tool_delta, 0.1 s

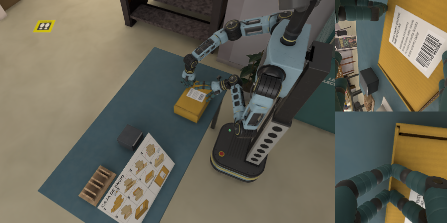R 92 1243 1014, -3 100 1, 91 3 -41, 0, tips 19 -4 130, 19 5 130, -19 3 130, -19 -7 130. L 175 1193 907, -81 58 12, 56 82 -12, 112, tips 21 68 132, 19 -66 131, -19 -66 131, -19 71 130. Base. Camera 2121, -3 84 54, 100 4 0

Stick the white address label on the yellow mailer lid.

R501499510500500500501t500519489i500471480m500473480r500528481 L440480526501497503500t498518489i500500500m500499500r500509495 B500500500
